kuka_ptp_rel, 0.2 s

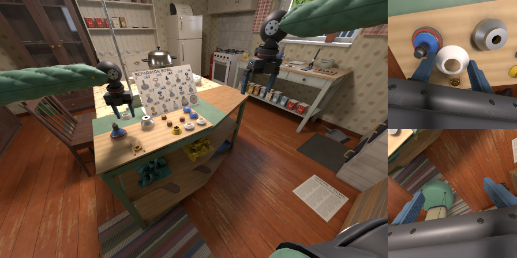R joints -15 126 23 119 123 -78 37, 602 -399 1054, 0 0 -100, 0 -100 0, 110. L joints 103 45 -98 104 -81 88 -121, 767 191 908, 0 0 -100, 0 -100 0, 59. Torso joints 487. Camera 140 -20 1262, 77 -18 -62, -23 -97 0

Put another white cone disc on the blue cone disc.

L: PTP_REL {A1 0.23, A2 3.82, A3 -0.38, A4 1.28, A5 -0.40, A6 0.29, A7 -2.51}
L: GRIP(53.2)
